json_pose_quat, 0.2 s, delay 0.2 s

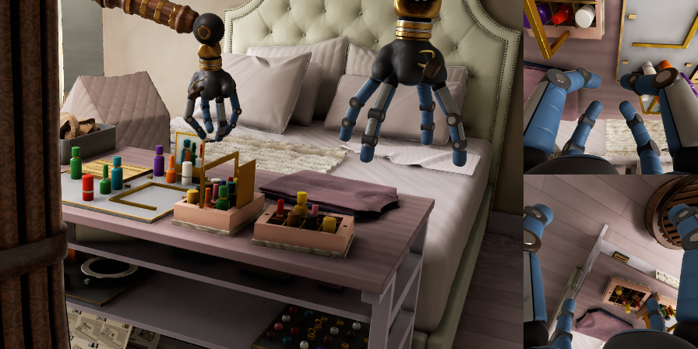R 414 -502 326, 0 0 -100, 0 100 0, 195, tips 0 -110 179, 109 0 179, 0 109 179, -109 0 179. L 682 191 195, 20 6 -98, -88 45 -15, 45, tips 0 33 179, 33 0 179, 1 -32 179, -33 0 179. Base. Camera -594 -1002 553, 76 60 -26, 63 -77 6
{"right": {"position": [0.414, -0.502, 0.326], "rotation": [0.001, 0.000, -1.000, -0.001], "gripper": 0.195, "thumb": [0.000, -0.110, 0.179], "index": [0.109, 0.000, 0.179], "middle": [0.000, 0.109, 0.179], "ring": [-0.109, 0.000, 0.179]}, "left": {"position": [0.682, 0.191, 0.195], "rotation": [0.102, -0.523, 0.846, -0.025], "gripper": 0.045, "thumb": [0.000, 0.033, 0.179], "index": [0.033, 0.000, 0.179], "middle": [0.001, -0.032, 0.179], "ring": [-0.033, 0.000, 0.179]}, "base": [0.000, 0.000, 0.000]}

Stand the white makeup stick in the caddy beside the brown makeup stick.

{"left": {"position": [0.693, 0.284, 0.169], "rotation": [0.127, -0.512, 0.849, -0.031], "thumb": [0.000, 0.032, 0.179], "middle": [0.001, -0.033, 0.179]}}
